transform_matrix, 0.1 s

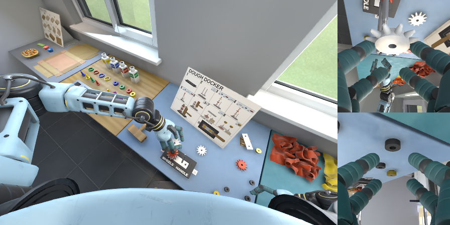R 125 -387 53, 1 67 -74, -100 1 0, 32, tips 18 -24 131, 19 25 131, -19 25 131, -19 -24 131. L 307 -22 209, -16 -55 -82, 96 -28 0, 39, tips 18 26 131, 19 -29 131, -19 -15 129, -19 15 129. Base. Camera 124 3 703, 56 4 -83, 6 -100 0
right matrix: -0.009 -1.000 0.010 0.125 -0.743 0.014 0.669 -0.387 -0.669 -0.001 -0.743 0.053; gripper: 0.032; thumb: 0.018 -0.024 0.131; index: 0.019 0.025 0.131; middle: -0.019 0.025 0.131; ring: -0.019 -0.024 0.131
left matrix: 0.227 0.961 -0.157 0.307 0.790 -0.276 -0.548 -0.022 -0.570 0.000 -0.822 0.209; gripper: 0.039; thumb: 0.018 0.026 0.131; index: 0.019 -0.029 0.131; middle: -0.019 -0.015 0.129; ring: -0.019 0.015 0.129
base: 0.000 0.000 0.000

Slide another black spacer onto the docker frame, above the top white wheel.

right matrix: -0.009 -1.000 0.011 0.125 -0.743 0.014 0.669 -0.387 -0.669 -0.002 -0.743 0.053; ring: -0.019 -0.023 0.131
left matrix: 0.230 0.960 -0.160 0.298 0.789 -0.280 -0.547 -0.016 -0.570 -0.001 -0.822 0.206; gripper: 0.024; thumb: 0.018 0.019 0.130; index: 0.019 -0.016 0.128
